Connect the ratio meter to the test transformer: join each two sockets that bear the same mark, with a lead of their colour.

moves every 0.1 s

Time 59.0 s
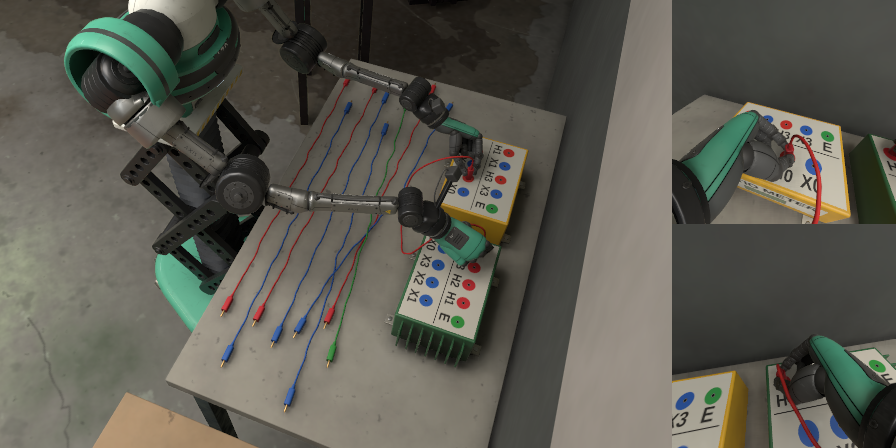C554 R585767430547578542567499425000t517539623i516560626m507545563r490543556l478542551e461727435 L586769482516575436402503479000t517463623i517441626m507455563r490457556l478458551e487744559

R499517498
R498517498
R498518498
hold
hold
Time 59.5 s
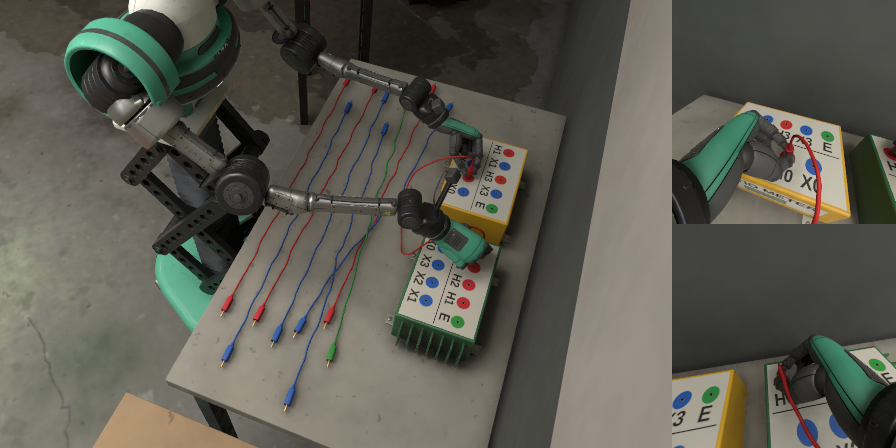C554 R585768429547578542567500425000t517539623i516560626m507545563r490543556l478542551e461727435 L586769482516575436402503479000t517463623i517441626m507455563r490457556l478458551e487744559

R500510499 L500510499
R500505499 L500505500
R500501499 L501502500
R500499499 L501500500
R500499499 L500500500
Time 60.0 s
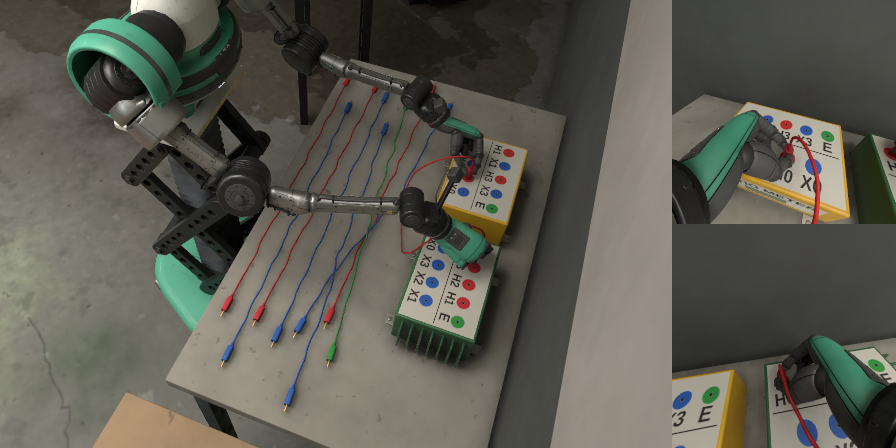C554 R585768429545579542567501425000t516539623i516560626m507545563r490543556l478542551e461727435 L586769482515576437402501479000t516463623i516442626m507455563r490457556l478458551e488744559

L500500500
hold
Lt504470485i506533482r500499499l500500499
Lt503477490i504526488m500499498r500499498
L500499500t502483494i503520492
Lt502483494m500500499r499500500
L500498500m500500501
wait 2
